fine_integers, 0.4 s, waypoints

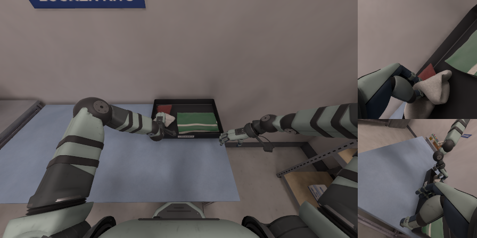R 417 -255 929, 0 0 -100, 17 99 0, 66, tips 12 0 104, 18 79 106, 3 79 105, -10 79 102. L 625 96 876, 54 1 -84, -84 -1 -54, 3, tips 5 -25 104, 18 -39 104, 1 -42 107, -11 -39 103. Base. Head 0 50. Camera 132 -2 1467, 64 0 -77, 0 -100 0
41655,-25491,92860,2655,31265,-16,6617,1241,15,10449,1794,7887,10573,308,7897,10521,-1012,7863,10220,62460,9589,87575,-19080,18905,-5483,303,455,-2500,10379,1786,-3880,10435,108,-4247,10685,-1084,-3946,10265,0,0,0,-3,8721

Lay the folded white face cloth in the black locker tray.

41658,-25487,92857,2655,31267,-20,6641,1278,-41,10452,1756,7947,10498,390,7930,10511,-1008,7868,10216,59081,9538,83816,-19530,19437,-4729,0,1572,-5396,9243,1525,-2335,9587,428,-3166,10063,-1042,-3759,10206,11,25,2,-4,8714
